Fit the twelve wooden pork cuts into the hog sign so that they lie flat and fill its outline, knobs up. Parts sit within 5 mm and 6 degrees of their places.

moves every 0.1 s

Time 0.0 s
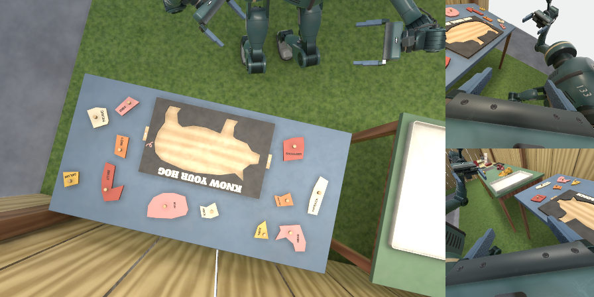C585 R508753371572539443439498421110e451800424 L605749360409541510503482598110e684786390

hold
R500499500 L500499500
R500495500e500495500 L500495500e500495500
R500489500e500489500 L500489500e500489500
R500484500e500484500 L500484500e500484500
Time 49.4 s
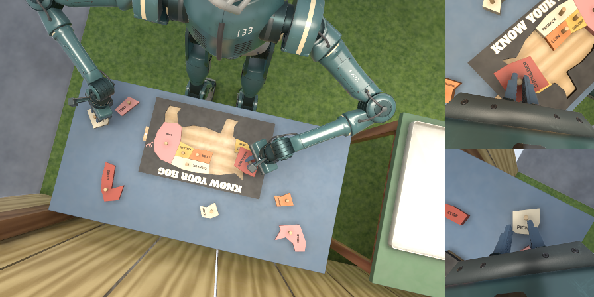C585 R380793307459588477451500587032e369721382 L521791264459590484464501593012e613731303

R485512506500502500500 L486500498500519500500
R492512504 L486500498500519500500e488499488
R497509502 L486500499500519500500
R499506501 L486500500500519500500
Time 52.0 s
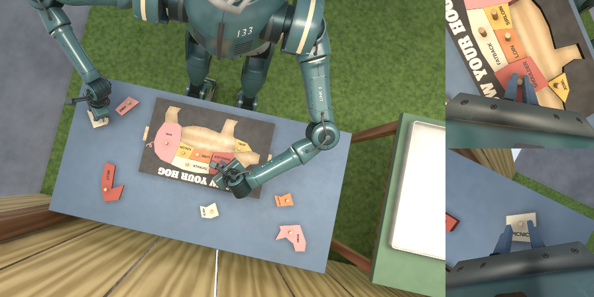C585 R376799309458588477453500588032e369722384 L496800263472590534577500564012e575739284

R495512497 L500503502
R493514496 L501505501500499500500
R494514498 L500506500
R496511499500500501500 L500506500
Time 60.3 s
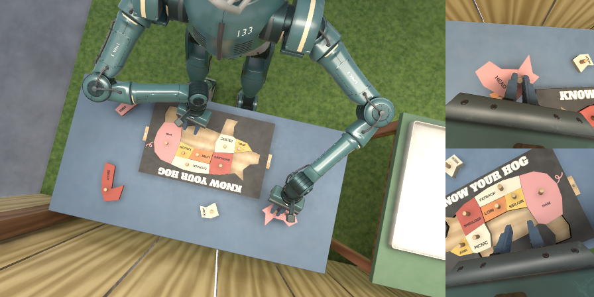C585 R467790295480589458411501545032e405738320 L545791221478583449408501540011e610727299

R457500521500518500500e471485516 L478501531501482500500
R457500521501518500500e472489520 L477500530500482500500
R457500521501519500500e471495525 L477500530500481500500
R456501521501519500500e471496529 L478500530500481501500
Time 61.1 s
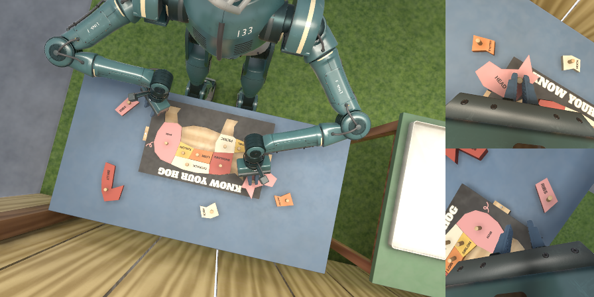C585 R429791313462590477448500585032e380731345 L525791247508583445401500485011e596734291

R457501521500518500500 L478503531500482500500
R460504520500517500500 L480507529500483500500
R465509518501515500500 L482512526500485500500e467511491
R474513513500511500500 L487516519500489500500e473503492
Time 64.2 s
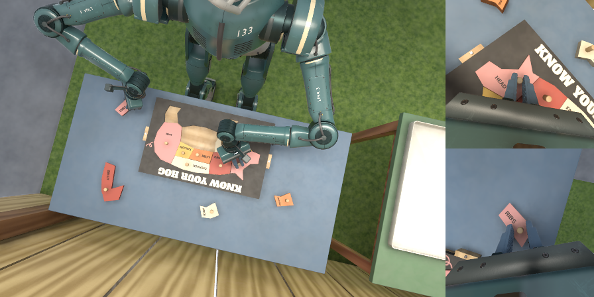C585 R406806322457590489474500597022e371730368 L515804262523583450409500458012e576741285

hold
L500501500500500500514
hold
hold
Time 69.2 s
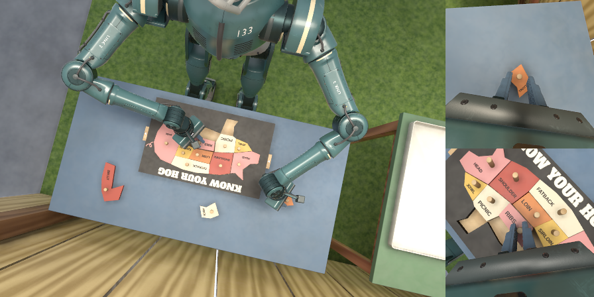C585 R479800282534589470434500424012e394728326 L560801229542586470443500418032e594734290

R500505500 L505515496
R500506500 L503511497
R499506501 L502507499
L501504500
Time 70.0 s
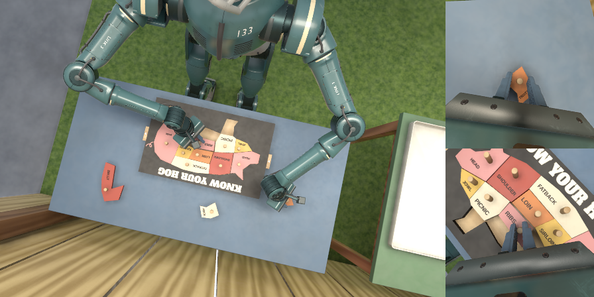C585 R479802283534589470434500424012e394729326 L562806227542586470443500418032e593737290

R500502498502500502500 L500500500500500500475
R500504496504500503500
R501503497
R501502499501500500514
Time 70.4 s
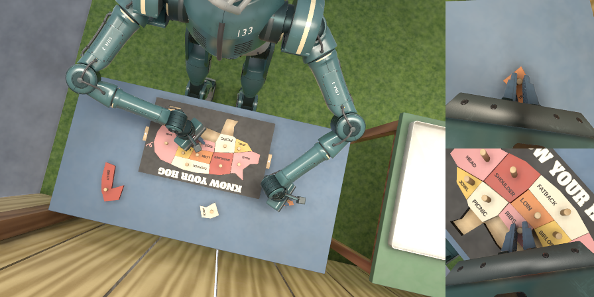C585 R479803281532591473435501424013e396729324 L562806227542586470443500418012e593737290

hold
hold
hold
R500499500500500501506 L500498500
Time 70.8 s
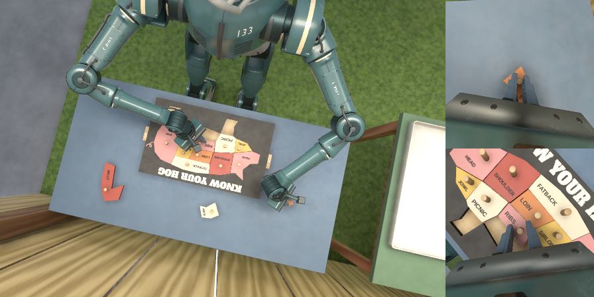C585 R479804281532591474434501425026e396729324 L562806227542586470443500418012e593737290

R499493500 L499490500
R498487499499500500500 L498480501500502500500
R495481497499501500500 L492472504500507500500
R490477495500502500500e492483504 L487469506500512500500
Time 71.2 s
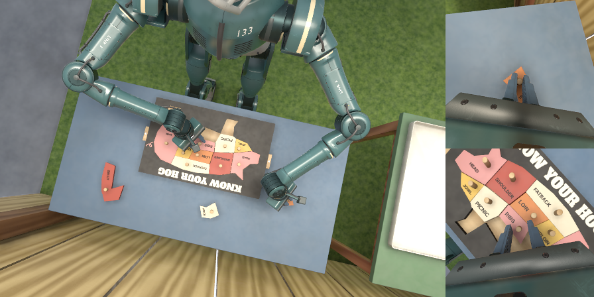C585 R477797280531591473434500425032e395726324 L560797228540586467437499422012e596734291

R482478492501503500500 L482476508500516500500
R475483489501504500500 L480484510500518500500
R471489487500505501500 L479492512500519500500e506493502
R469494486500505501500 L479496513500519500500
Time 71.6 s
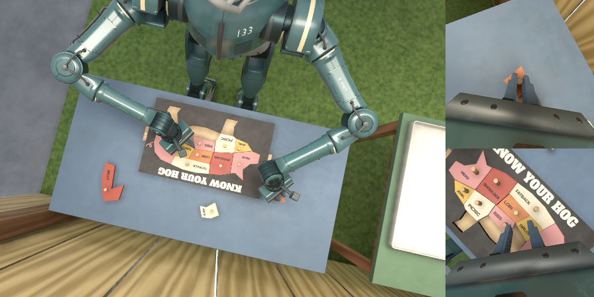C585 R466791276529591471429500429032e390720328 L551791233530585457418499442012e599729292

R468497485501505501500 L479499514501519500500
R468499485501505501500 L479500515501520500500
R468500486500505501500 L479500516500520500500
R468501486500505501500 L479500517500519500500
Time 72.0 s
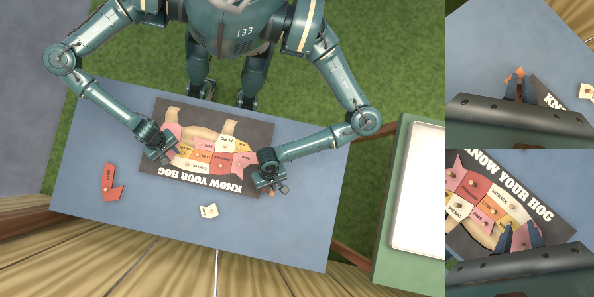C585 R452790269525592470424500435032e385719333 L542791240516586451405500469012e602729293

R467501486501505501500 L479500518500519500500
R468501485501505501500e496496505 L480501519500519500500
R468500485501505501500 L481501520500519500500
R468499486500505501500 L481500520500519500500e504496502
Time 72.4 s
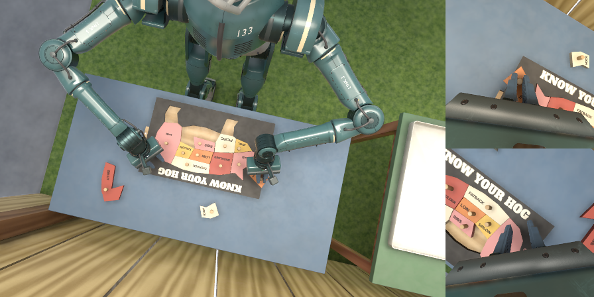C585 R438790262522593470419500441032e383718336 L533791249502586448400500498012e603729295

R468500486500505500500 L480500522500520500500
R468501486501505500500 L480500523501520500500
R468500485501505501500 L481500524501519500500
R468500486500505501500 L481500524500519501500
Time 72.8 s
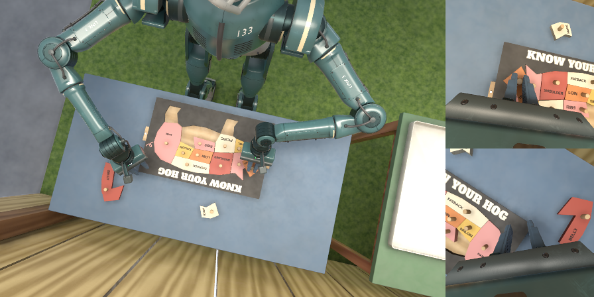C585 R424790256519593469415500447032e382719338 L524791259486586451404500527012e605728296

R468500486500505501500 L481500526500519501500
R468500486501506501500 L482500527500519500500
R469500486501505501500 L482500528500519500500
R468500486501505501500 L482500529501520500500e500498499
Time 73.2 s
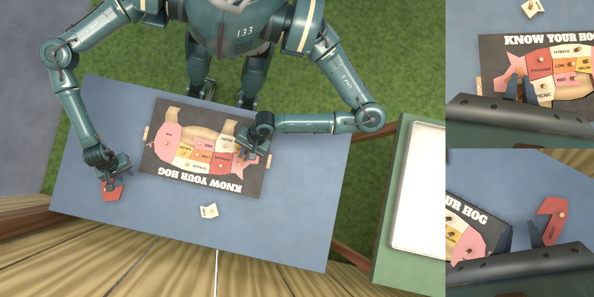C585 R412791251516594469412500453032e382720337 L517791269474586455414500550012e605729296

R468500485500505500500 L482500530501520500500e497499498
R468501485500505500500 L482501530500519500500e496501497
R469503486501505501500 L483503531500519500500e495501496
R469505487501505501500 L483505532500519500500e493502495
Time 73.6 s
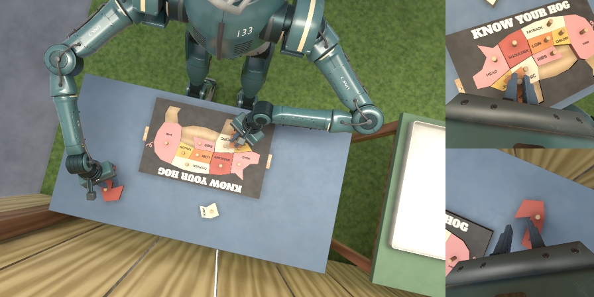C585 R398791244514594469408500460032e385722334 L510791283462586465432500574012e604729295

R473508488500504501500 L484508530500517501500
R477511490500504501500 L487511527500515501500
R485513493 L491515521501512500500
R492512496500501500500 L494516515501508500500
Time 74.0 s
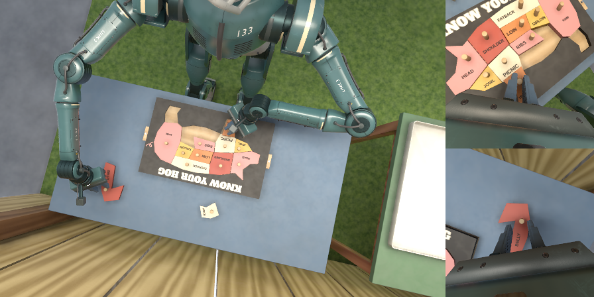C585 R388796239511594469406500465032e390725329 L503797295455586476452499588012e600732293

R497509499500501500500 L497513508500504500500
R499505500 L499508503
L500504500
R500501500
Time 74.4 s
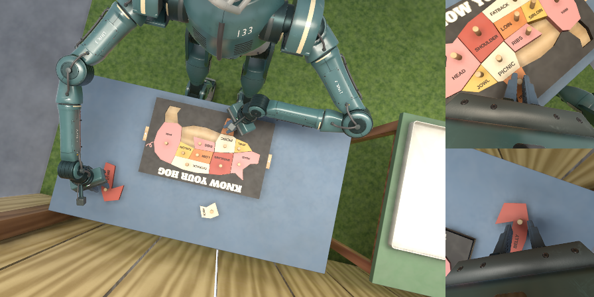C585 R387798239511594469406500466032e391727328 L503800297454586477454500589012e600735294

hold
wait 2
R501506497 L499501501
R501512495 L499503501500501500500
R502516494 L500505501
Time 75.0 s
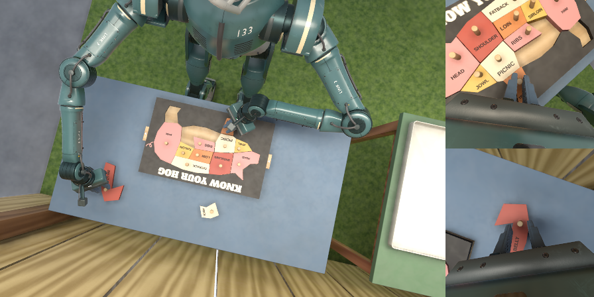C585 R388800238511594469406500466032e393729327 L503800297454586477454500589012e599735294

R502514494 L500506500
R502511495 L500506500
R501507496 L500505500
hold
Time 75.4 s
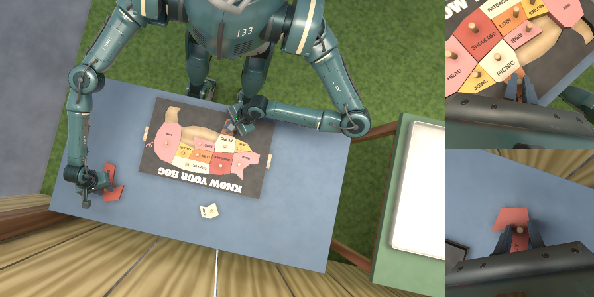C585 R388806236511594469406500466032e398732323 L503803297454586477455500589012e599737294

hold
hold
L500500500
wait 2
R500501500500500500474 L500503501
L500505501
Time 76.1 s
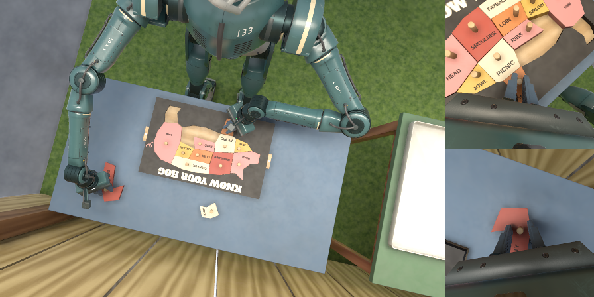C585 R389806236511594469406500466032e398732323 L503803297454586477455500589012e599737294

hold
L500501500500500500514
hold
hold
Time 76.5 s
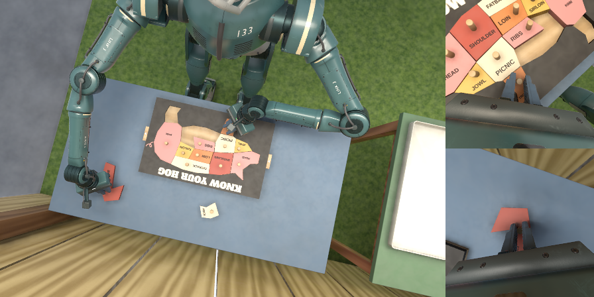C585 R389806236511594469406500466012e398733323 L503805297454586477455500589022e599738294

hold
R500498500 L500499500500500500506
R501490501 L500494499e500494498
R503480502500502500500 L500488498e500490497
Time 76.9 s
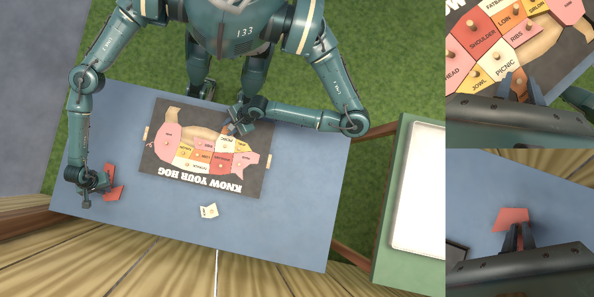C585 R389805236511594469406500466012e397731324 L503804297454586477455500589032e599737294

R509471506500506500500 L499482496500499500500e500488496
R516468511500510500500 L499479492500497500500
R524475516500515500500 L497478484500495500500
R529485520500518499500 L495480477500494500500
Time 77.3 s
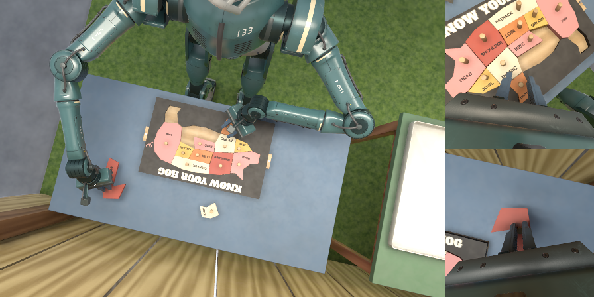C585 R395793241506594467402499480012e387721331 L502795293455586475451500587032e599732292

R532493522500519499500 L494486472500493501500
R532497522501519499500e494484507 L495492469500491501500
R532500522501519499500 L495496468499491500500
R532500522500520499500 L494498467499491500500e490496493
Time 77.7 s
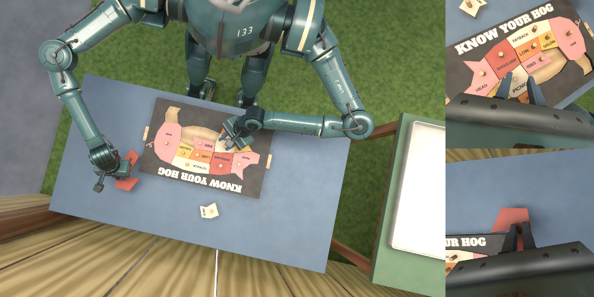C585 R409791250497594467400500508012e384715335 L500791280458585469441500581032e596729290

R531500522500520499500 L494500467500491500500e489496493
R531500522501520500500 L494500468500491501500e488498494
R532501522501520500500 L494500468499491501500
R532500522500520500500 L494500467499491500500
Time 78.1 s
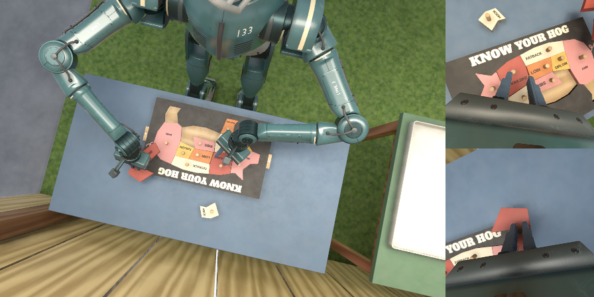C585 R422791260488594469407500537012e386713333 L497791265462585464430500572032e592728287

R531500522500520499500 L495500468499491500500
R531500522500519499500 L495500468499491500500
R532500522500519500500 L495500468500491501500
R532500523501520500500 L494500468500491501500
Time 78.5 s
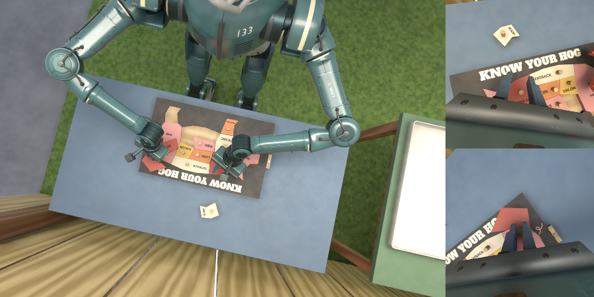C585 R434791269481594473419501559012e390714327 L495791253467585459422500563032e586729285

R532500523501520499500 L494500469499491500500e484499494
R531500523500519499500e520502482 L494499468499491500500e483498494
R531500523500519500500 L495499468499491500500e483500495
R532500523500520500500 L495501468499491500500e481500495
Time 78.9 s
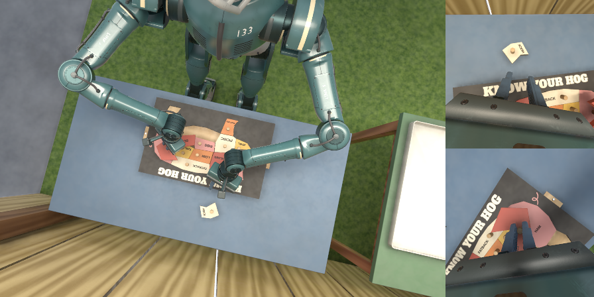C585 R450791281473594481443500582012e399715320 L492791237473584453414500550032e578729282

R532502523501520500500 L495503468499491500500
R531504522501519500500 L494505469499492500500
R529507521500518500500 L495509474499493501500
R526511518500515500500 L496512479500494501500
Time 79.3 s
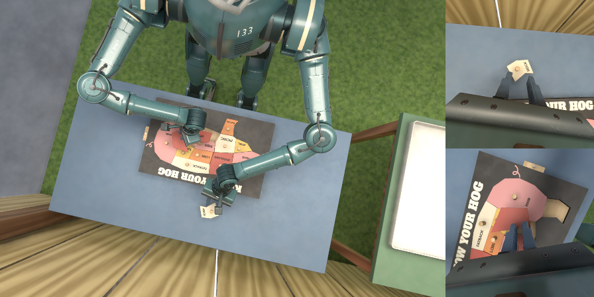C585 R463792290469595490469500595012e410720313 L490793224479584450408500539032e569731281

R519515514500511499500 L498512486500496500500
R511517509500507499500 L498511492499498500500
R505514504500504500500 L500509497
R502509501 L500506499500499500500
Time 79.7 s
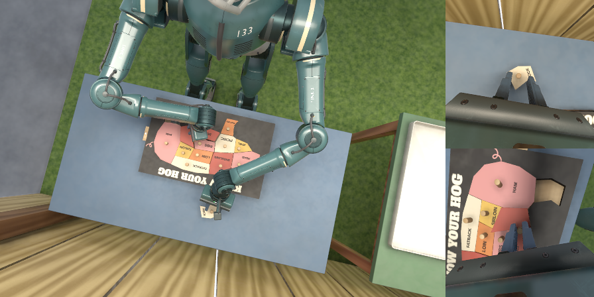C585 R469798295468595494480500598012e415726311 L489798219480583449407500535032e565733281

R501504500
R500501500
hold
hold
hold
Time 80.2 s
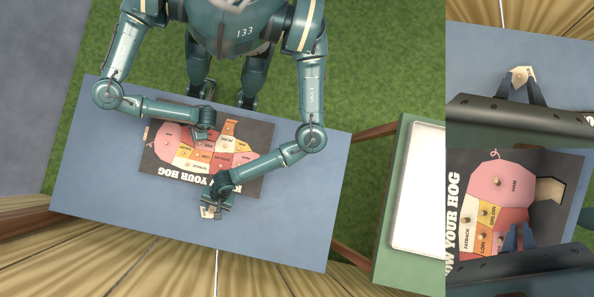C585 R469800295468595494481500598012e416726311 L489798219481584448406500535032e564734281

R500502500500501500500 L499506498
R500504500 L498512495
R500506500 L497515494
R500506500 L497515495
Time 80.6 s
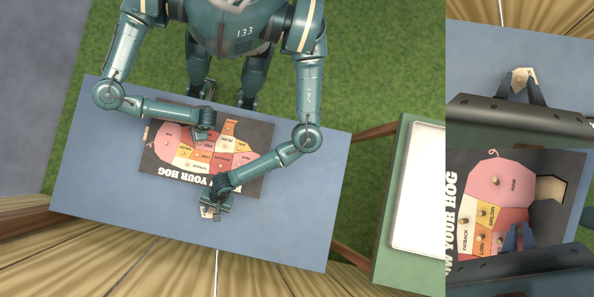C585 R469802295468595494482500598012e416727311 L488803217481584449406500535032e562736281

R500506500 L498512496
R500505500 L499507497
L500503499
hold
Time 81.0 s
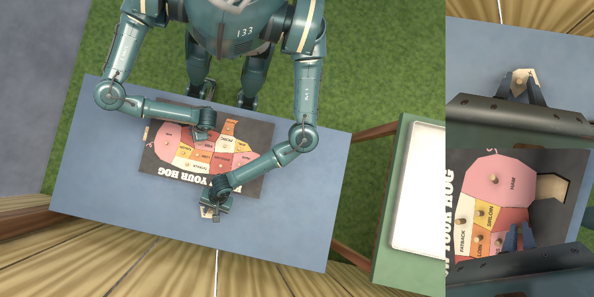C585 R469803295468595494482500598012e416728311 L488806216481584448406500535032e560738282

R500500500
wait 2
R500502500 L500500500500500500475
R501504501500501500500
R501504501
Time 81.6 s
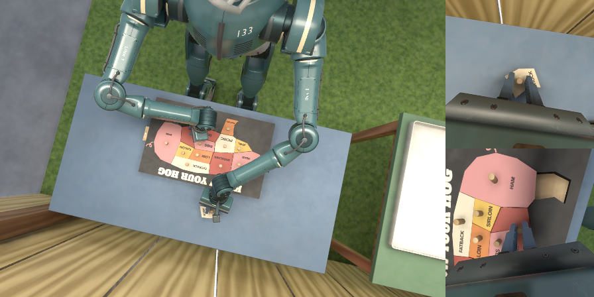C585 R469804295468595495482500598012e416729311 L488806216481584448406500535018e560738282

R500502500500500500514
hold
hold
hold
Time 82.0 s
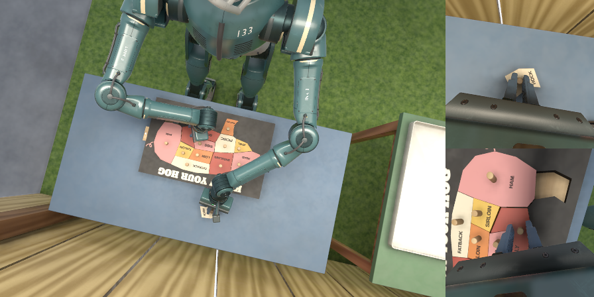C585 R469805295468595495482500598026e416729311 L488806216481583448406500535012e560738282

R500498500500500500506 L500499500
R500493500 L499491501500501500500
R499487500 L499480503500502500500
R495481500500499500500 L496472509500506500500
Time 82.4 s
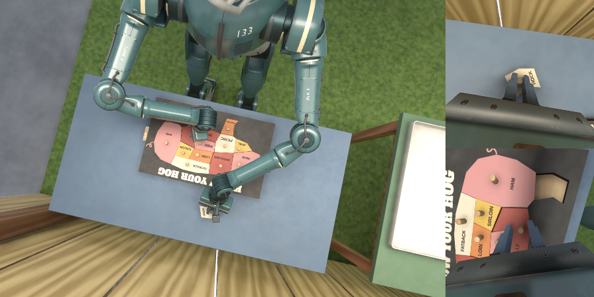C585 R469802295468595494482500598032e416728311 L488802217480583449407500536012e561736281

R489477500500498501500 L492469517500510500500
R481477499500496501500e482480506 L488475524500514500500
R474481499500494501500 L486484528500517500500
R468488499499492502500 L486492530500519500500e512491500
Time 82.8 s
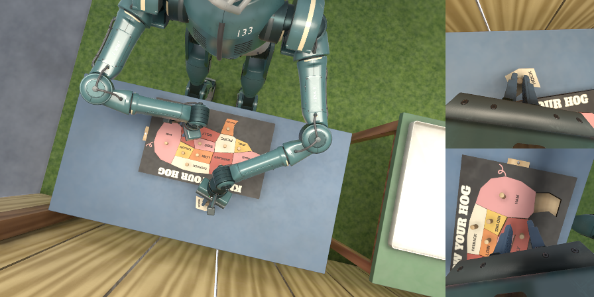C585 R461792295468594492476500597032e408720314 L483792227470583454416500554012e567731281

R466494500499492502500 L486496531500519500500
R465497500500492502500 L486499531500519500500
R464499499500492502500 L486500531500519500500
R464500499499492502500 L486500531501518500500
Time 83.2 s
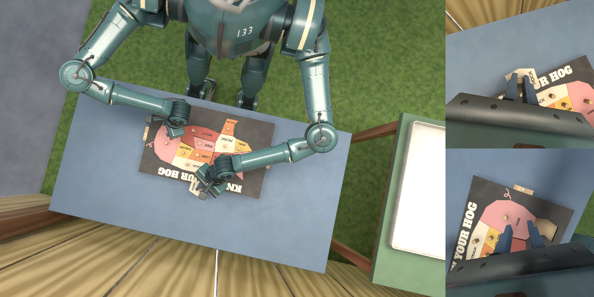C585 R446791294466593487464500593032e396716322 L477791240458583464435501576012e571729281

R464500500499492502500 L486500531501518500500
R465500500499492502500 L486500530500519500500
R465500499499492502500e479492526 L486500531500519500500
R464499499499492502500e480492527 L486500531500518500500
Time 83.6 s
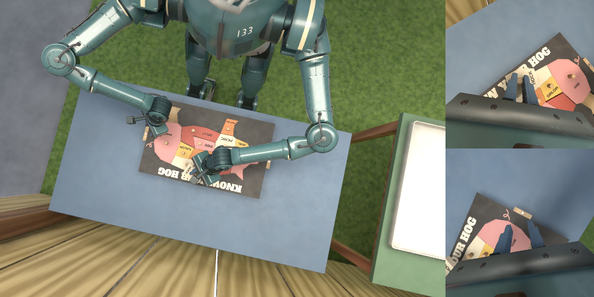C585 R430791294466592481453501588032e385714333 L471791254450584477459500591012e571729281

R465499500499492502540e480494529 L487500531500518500500
R465497500499492502540 L486500532500519500500
R465494499499492502540 L486500531500519500500
R466492499499492502540 L487500531500518500500
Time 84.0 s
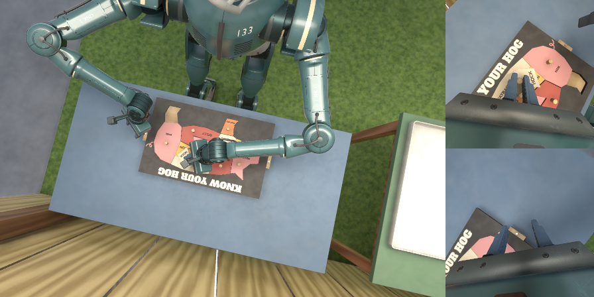C585 R415789293466591475442500582053e377712347 L465791267446584492486501599012e568729280

R466491500499492502540 L487500532501518500500
R466490500499492502540 L487500532501518500500
R466491500499492501539 L487500531500519500500
R467491500499492501500 L487500531500519500500
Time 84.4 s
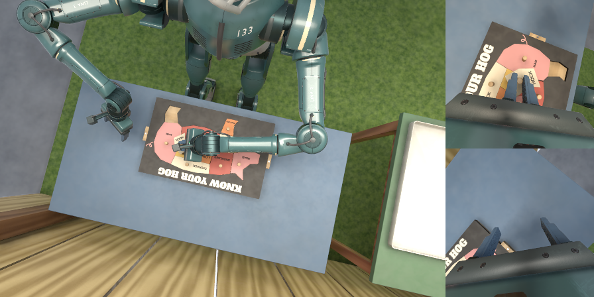C585 R400785293467590470433500574089e371711363 L459791281446584507514500599012e563730280

R467491500499492502500 L487500531500518500500
R466490499498492502500 L487500531500518500500e481501500
R466490500499492501500 L487501531500519500500e479500500
R466490500499493501500e499501527 L487502531500519500500e479504502
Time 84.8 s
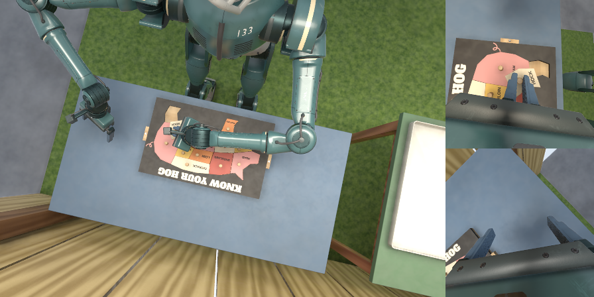C585 R385781293469588464424500565110e369712377 L454791295450584522541500591012e555731280

R467491500498493501500e500501524 L488504531500518500500
R470492500498493501500 L489507529500516500500
R473493500499493502500 L490511524500514500500
R479494499499495501500 L493515518500511500500
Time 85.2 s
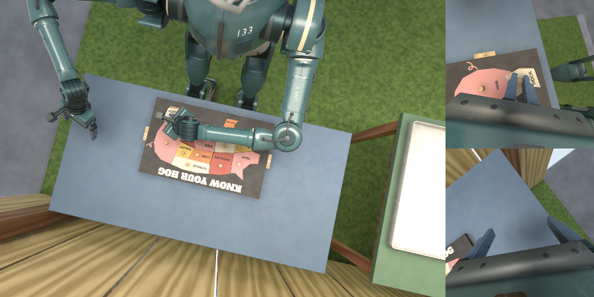C585 R372777293472587459418500557110e369713386 L449794307458584534562500578012e546735282

R485495499499497501500 L495517511500507500500
R490496500500498501500 L498513506
R494498500 L499508503500501500500
L500504500
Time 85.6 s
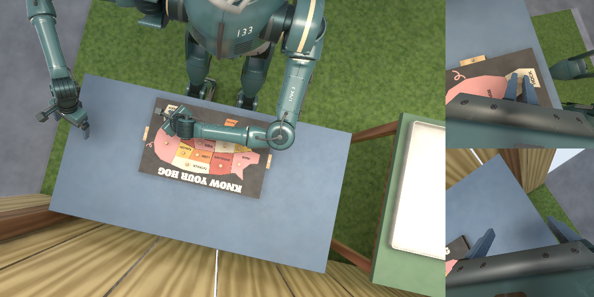C585 R367776292473586458416500554110e369714388 L447800311460584536567500574012e543738284

hold
hold
hold
hold
L501502500
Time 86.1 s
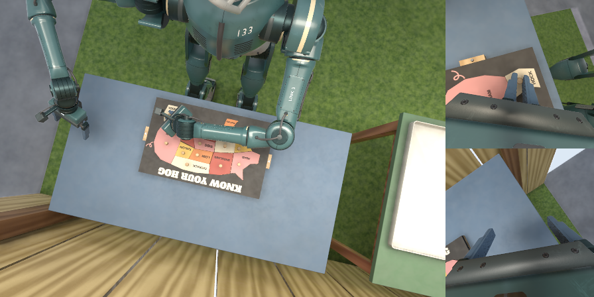C585 R367776292473586458416500554110e369713388 L447800311460584536567500574012e543738284

L501503500
L500505500
L500506500
L500506500
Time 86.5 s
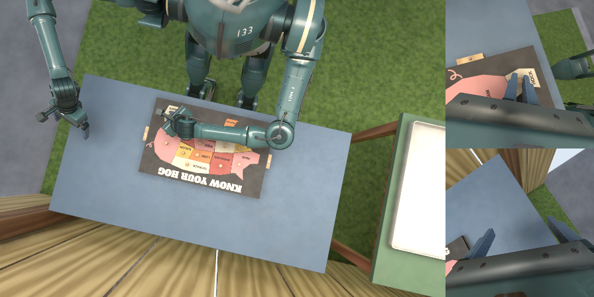C585 R367776292473586458416500554110e369713388 L447802311460584536567500574012e543740284

L500505500
hold
hold
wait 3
L500502500
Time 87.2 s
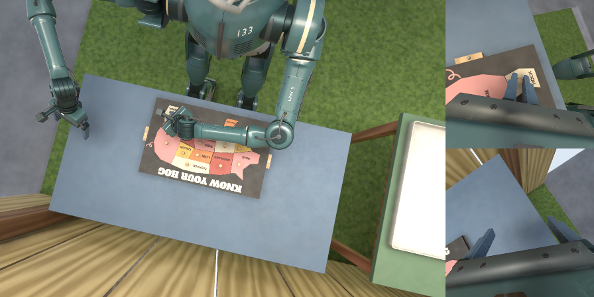C585 R367776292473586458416500554110e369713388 L447803311460584536567500574012e543740284

L500504500
hold
L500501501500501500514
hold
